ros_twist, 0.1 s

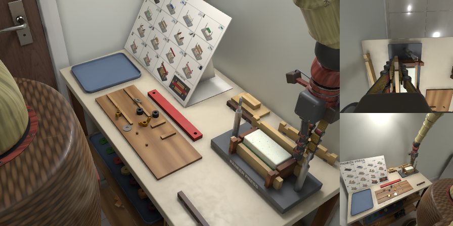R 671 -105 102, -1 0 -100, -99 -15 1, 11. Camera 140 -510 732, 32 69 -66, 91 -42 0

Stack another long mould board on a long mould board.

twist: {linear: {x: -0.001, y: 0.000, z: -0.028}, angular: {x: 0.00, y: 0.00, z: 0.00}}
gripper: {position: 0.007}
